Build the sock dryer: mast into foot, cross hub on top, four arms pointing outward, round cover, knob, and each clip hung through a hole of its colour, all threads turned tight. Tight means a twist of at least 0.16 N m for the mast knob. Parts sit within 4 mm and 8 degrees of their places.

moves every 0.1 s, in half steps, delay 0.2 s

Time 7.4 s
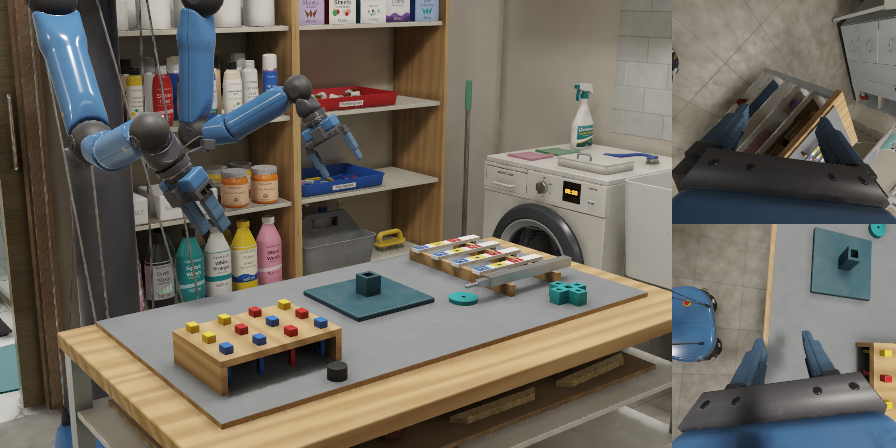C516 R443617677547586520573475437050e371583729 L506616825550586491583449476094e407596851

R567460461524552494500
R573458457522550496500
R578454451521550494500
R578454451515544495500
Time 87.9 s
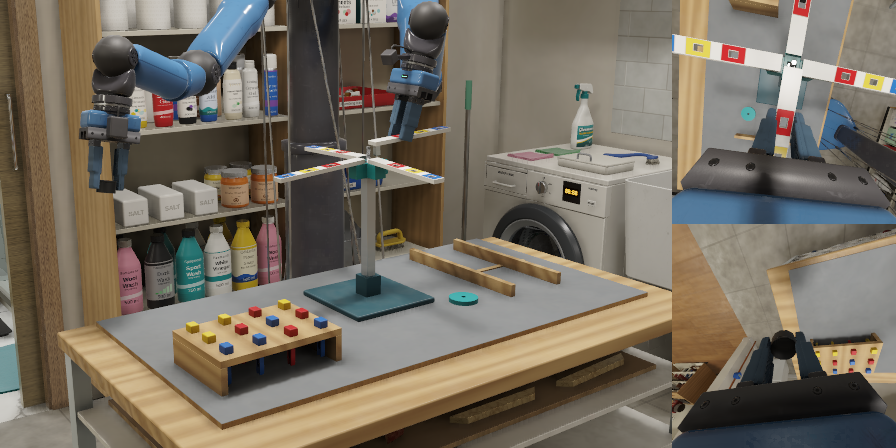C516 R402588635493597475583520553033e429545725 L534574685476596483443500582023e551555766

L502512504
L500512503
L500510500
L500506500
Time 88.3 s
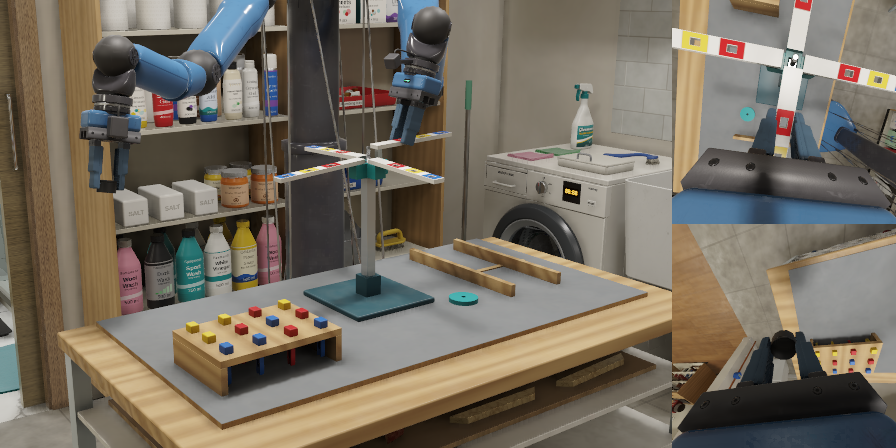C516 R402588635493597475583520553033e429545725 L535576686475595482442500581023e551557767

hold
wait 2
L500508500
L501518501
L500520503499500501500
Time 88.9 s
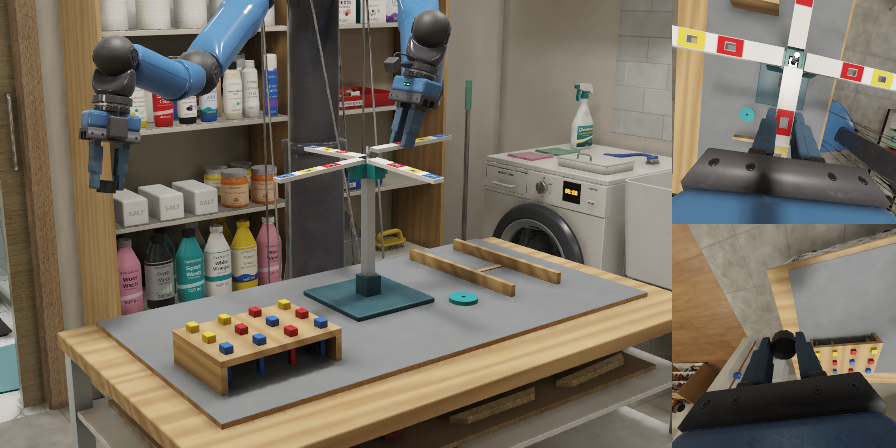C516 R402588635493597475583520553033e429545725 L535578686475595482442500581023e551558768

L500516503497500503525
L501510501
hold
L500500500
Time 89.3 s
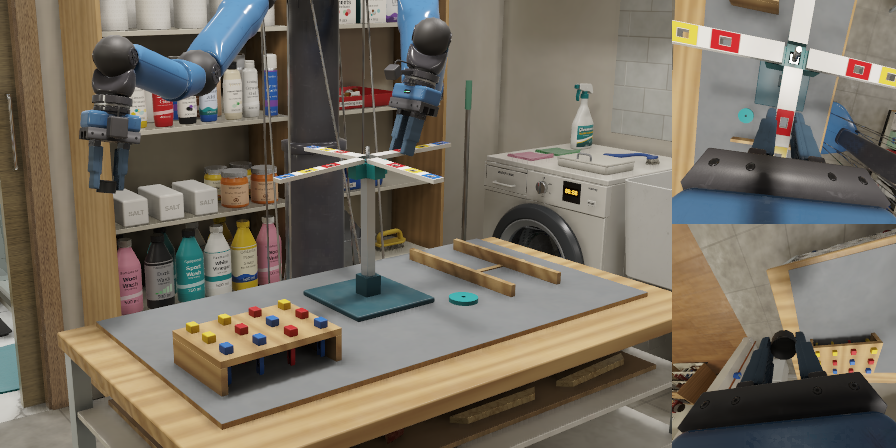C516 R402588635493597475583520553033e429545725 L534582686474595481442500581023e552560769

hold
hold
hold
hold
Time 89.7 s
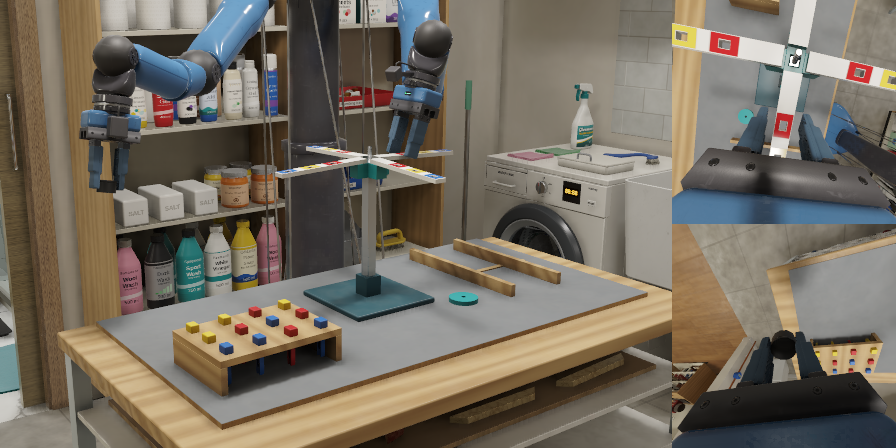C516 R402588635493597475583520553033e429545725 L535582686474595481442500581048e552560769

hold
L500488503
L500480503499498501536
L506484505497496503500
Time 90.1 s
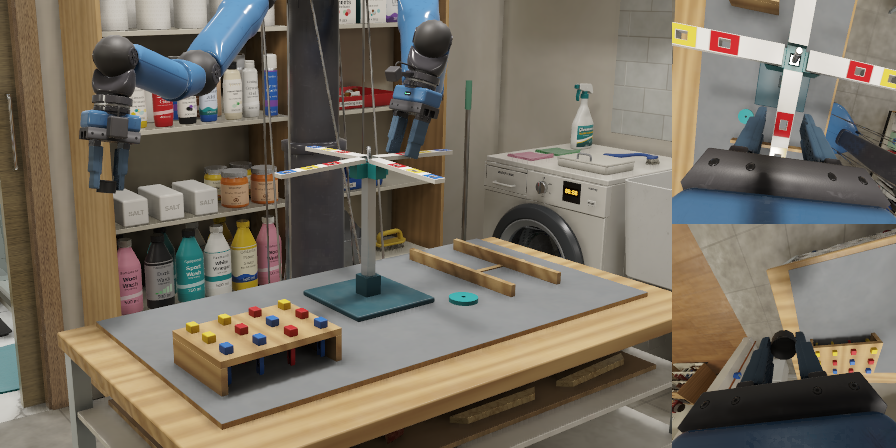C516 R402588635493597475583520553033e429545725 L535582686474595481442500581048e552560769

L518498513495496503500
L535518523490492505500
L550536534489488506500
L565544541488488508500
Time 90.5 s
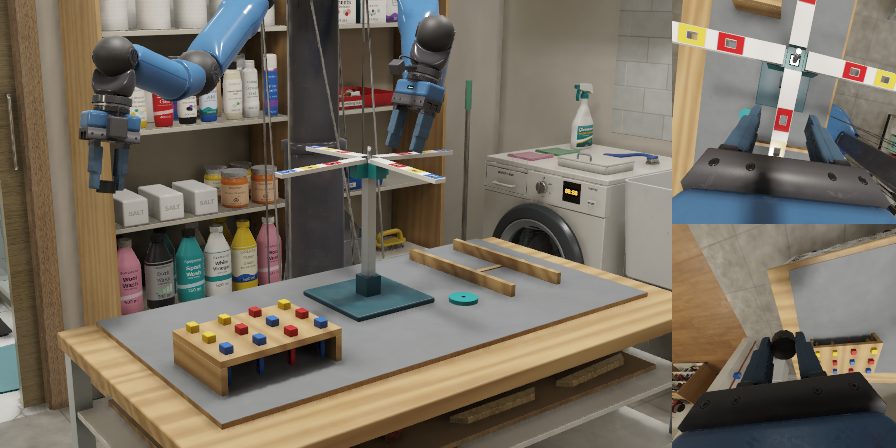C516 R401588635493597475583520553033e429545725 L536580687473594478440501580070e553562771

L574548547486488509500
L578548548489486509500
L578546548491486508500
L578546545492486506500
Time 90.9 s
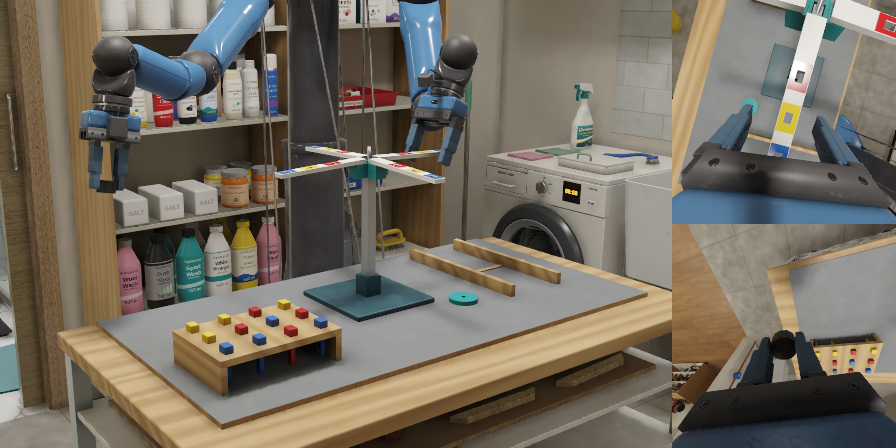C516 R402588635493597475583520553033e429545725 L550589696470589467433505574084e560575785

L582544543495486506500
L585542543496484507500
L588540543496484504500
L587538540497486503500
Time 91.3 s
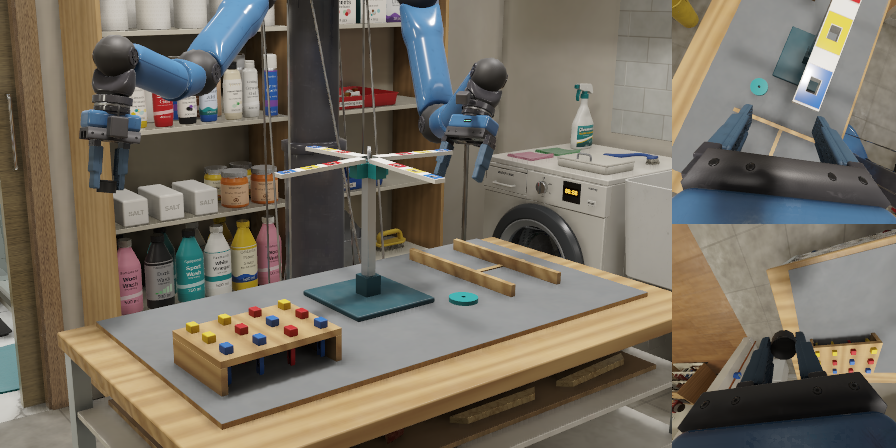C516 R402588635493597475583520553033e429545725 L565598705469586459426505567084e566584799

L589538539499486504500
L590538537499486504500
L591538536500486503500
L593536534500486503500
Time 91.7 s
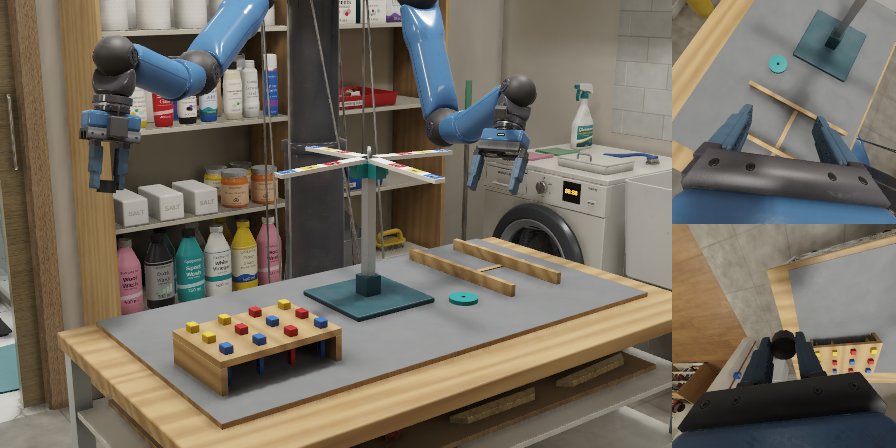C516 R402588635493597475583520553033e429545725 L587607714471583453418503557084e570587809

L591538533501486501500
L592540528501488501500
L591540527499490501500
L585536527499492501500
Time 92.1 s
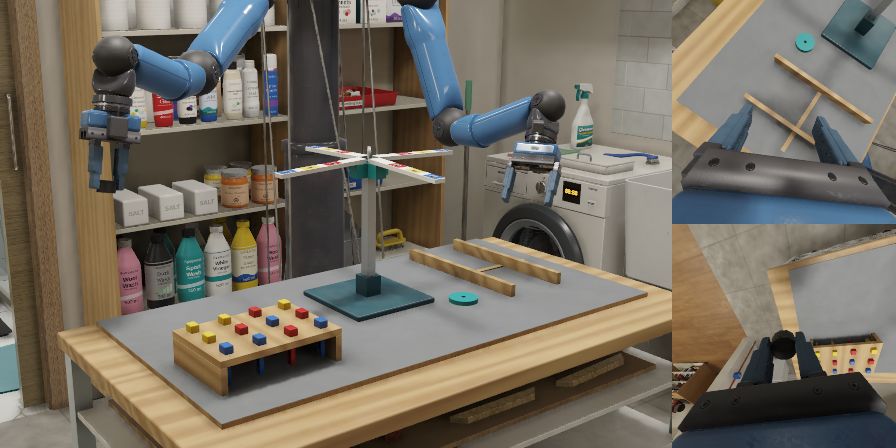C516 R402588635493597475583520553033e429545725 L605615721473582450413501549084e575587813

L574534525500494500500
L553524515500496500500
L530514511
L514504505
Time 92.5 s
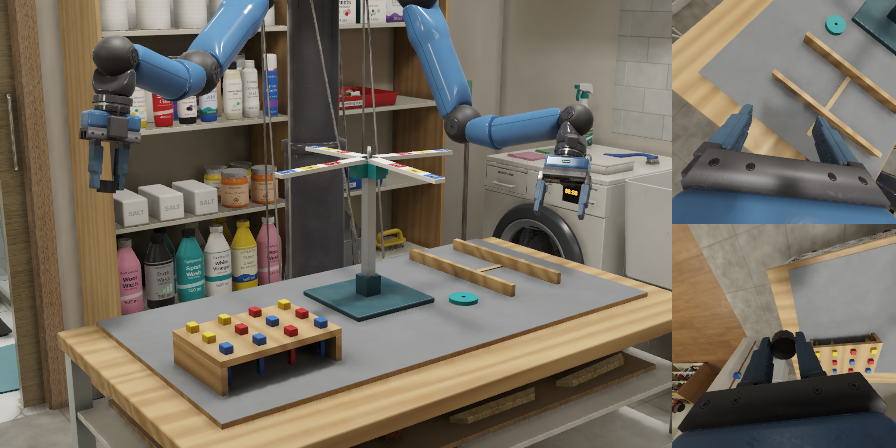C516 R402588635493597475583520553033e429545725 L626624727475582448409500543084e583585813

L503500503
hold
hold
L500500500500498500500 B500500499
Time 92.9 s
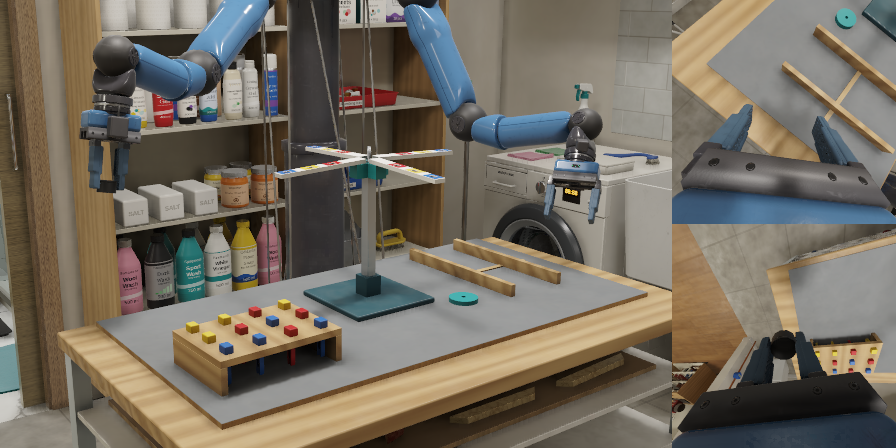C516 R402588635493597475583520553033e429545725 L630626729476582448409500542084e585584813

B501500492
B502501480
B504503465
B505504453
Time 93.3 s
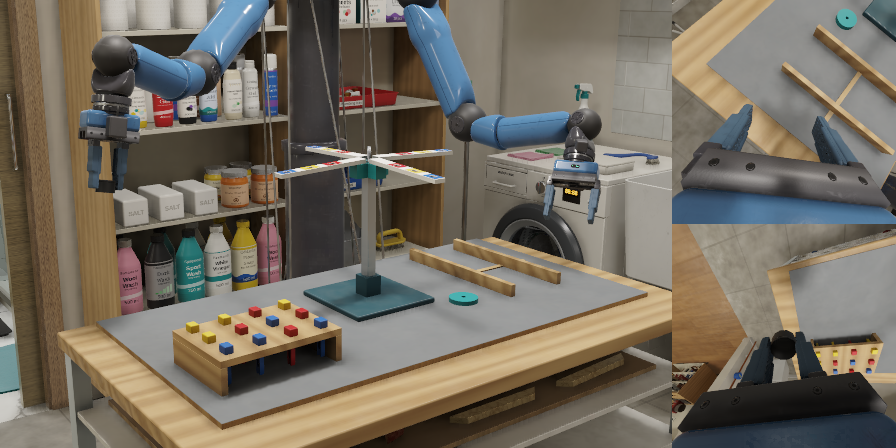C516 R400588636492597475583520552033e428545726 L629626728476582448409500542084e585584812

B506505442
B507506434
B507506429
B508506428
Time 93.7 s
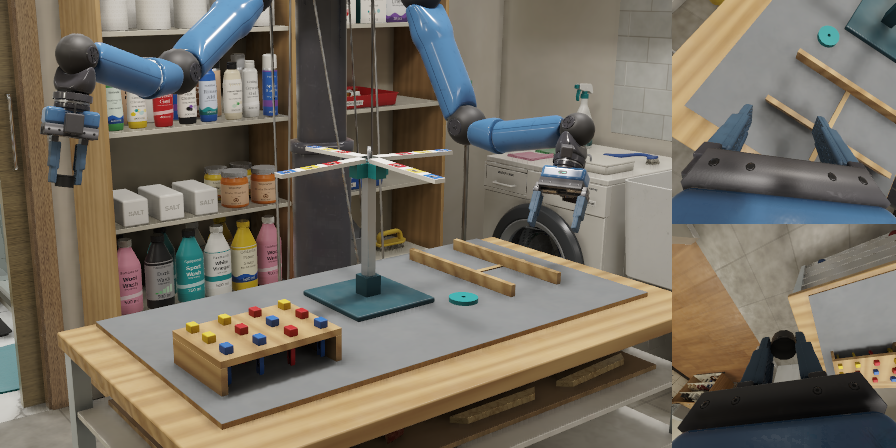C516 R380588647490597476588520542033e415545735 L618626712470582451414500552084e582584799

B508506430
B507505433
B506504440
B505504451
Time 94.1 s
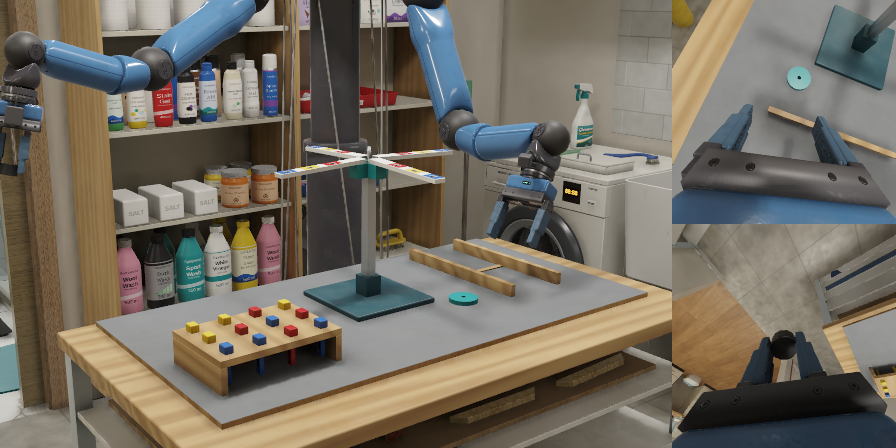C516 R340588678484597479596520520033e398545752 L587626684459582460429500571084e575584779

B504503463
B502502476
hold
hold
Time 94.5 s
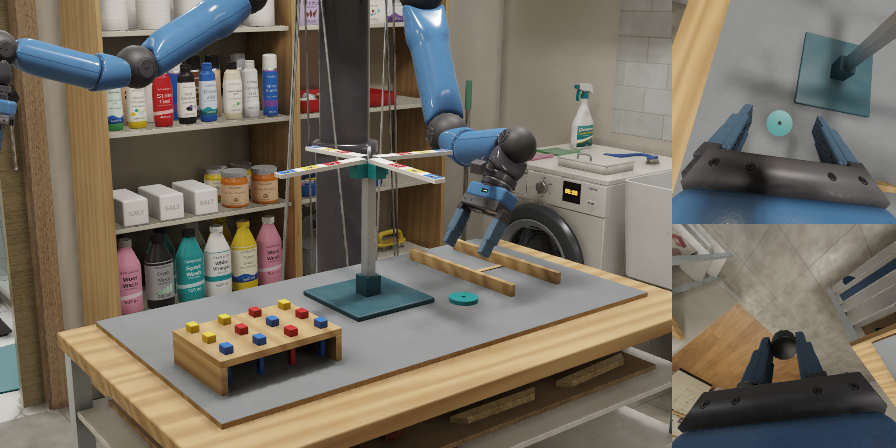C516 R320588701482597482598520506033e388545767 L565626671454582466440500580084e566584766

hold
hold
hold
hold
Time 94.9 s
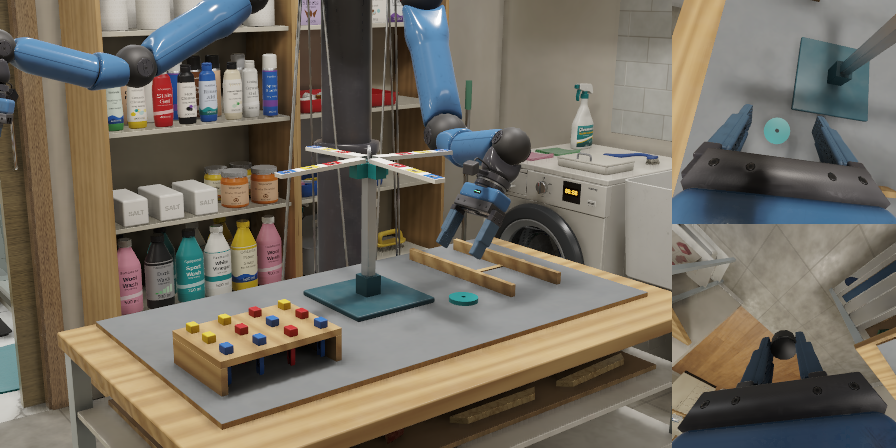C516 R318588706481597482598520503033e387545769 L562626669453582467442500582084e566584765

L501510501
L503524503
L506544502
L506558502
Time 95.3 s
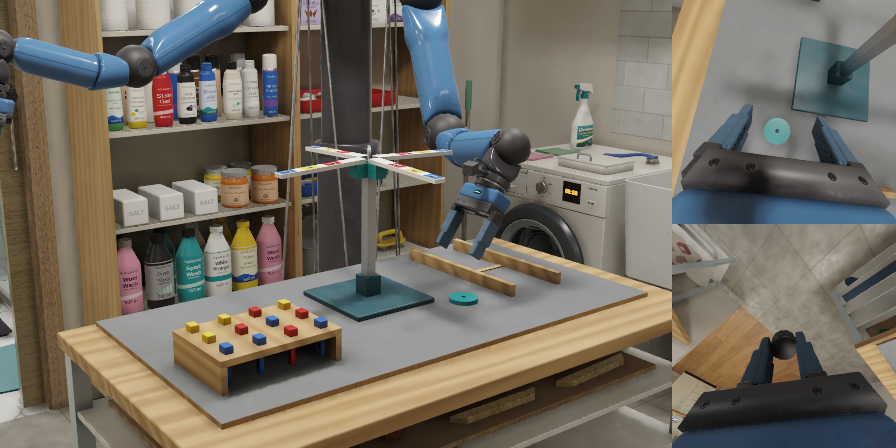C516 R317588706481597482598520503033e387545769 L562627669453582467443500582084e566584765

L506558502
L504548501
L503532500
L501518501
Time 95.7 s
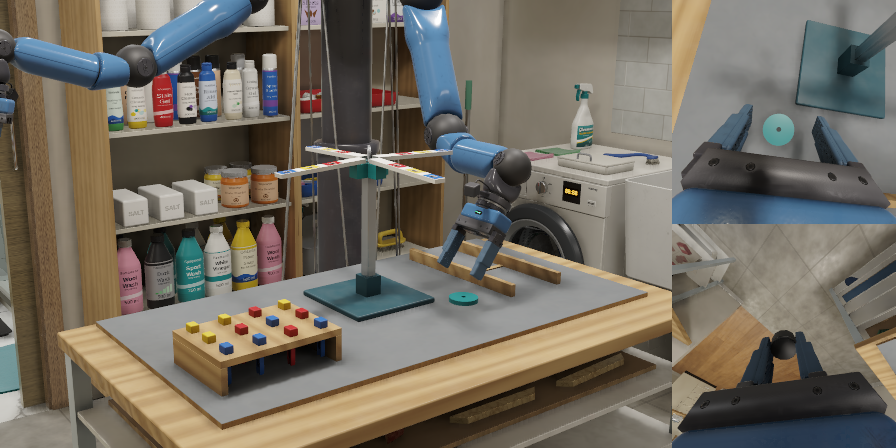C516 R318588706481597482598520503033e387545769 L563638670453582467443499582084e566584765

hold
L501502501
hold
hold
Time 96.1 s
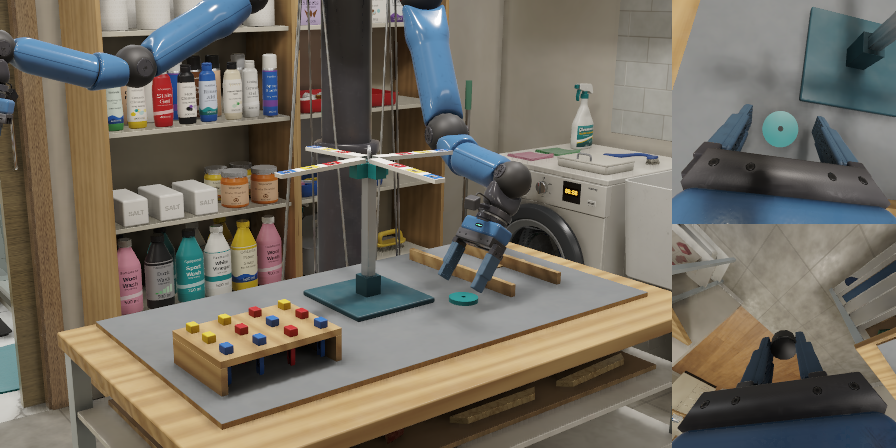C516 R317588705481597482598520503033e387545769 L563643670453582467443500582084e566584764

L500498500
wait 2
L500512500500498500500
L501526501
L501530501
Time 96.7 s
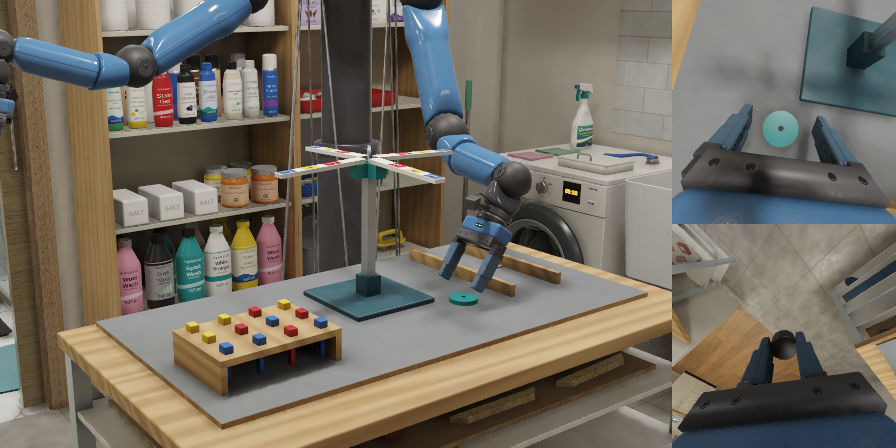C516 R317588705481597482598520503033e387545769 L563643670453582467442500582084e566584764

L501526499499500499462
L500518500
L500508500500500500500
hold
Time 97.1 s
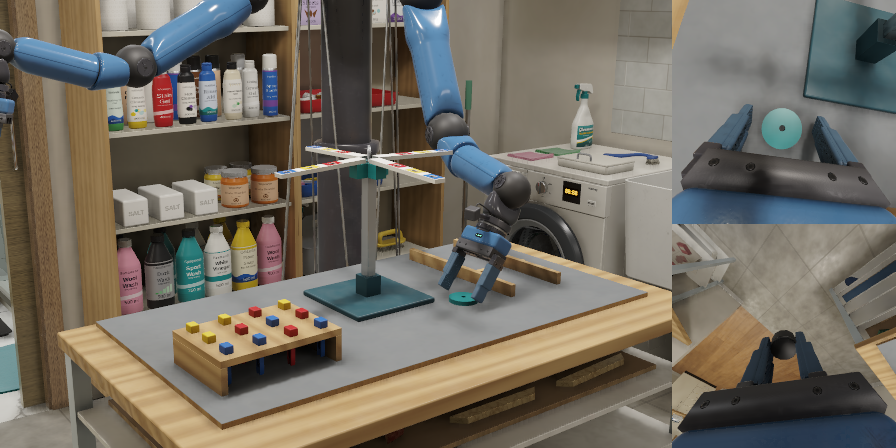C516 R317588706481597482598520503033e387545769 L563649670453582466442500581084e566584763

hold
hold
hold
hold
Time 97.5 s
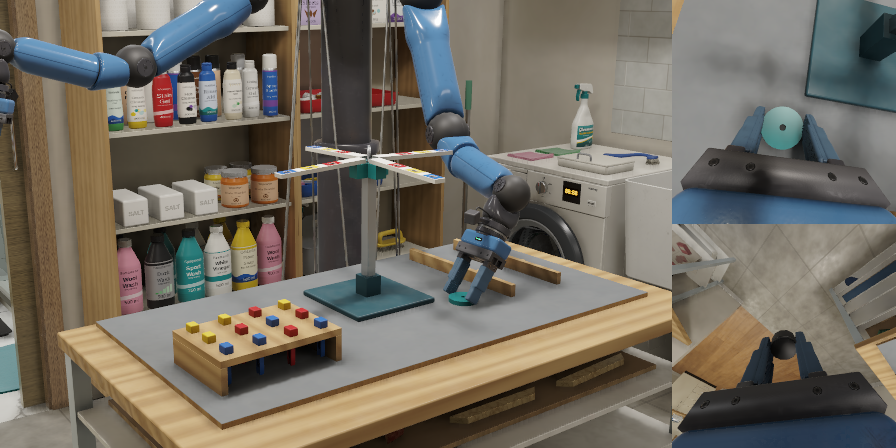C516 R317588706481597482598520503033e387545769 L563650670453582467442500581053e567584763

L500500503500500500490
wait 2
L500500500
L500492500
L500480500
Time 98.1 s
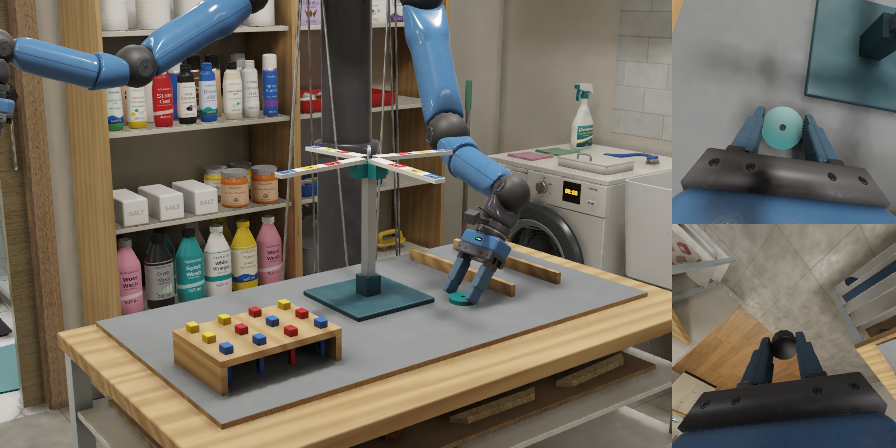C516 R317588706481597482598520503033e387545769 L563650670453582466442500581052e567584763

L500462500
L497440500501500499500
L493420499504502498500
L486406498504504498500
